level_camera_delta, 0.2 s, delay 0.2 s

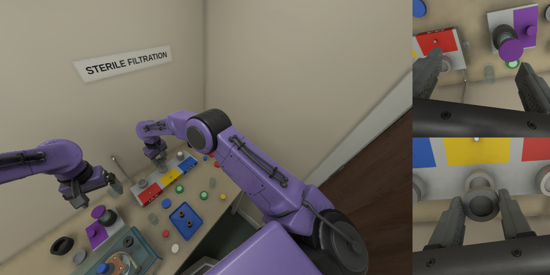R -237 573 430, -1 100 0, -60 -1 -80, 44. L -349 463 202, 0 100 0, -90 0 -43, 94. Base. Camera 696, 0 69 73, 100 0 0

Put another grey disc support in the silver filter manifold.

R501535503500500500496 L500500500 B500500500
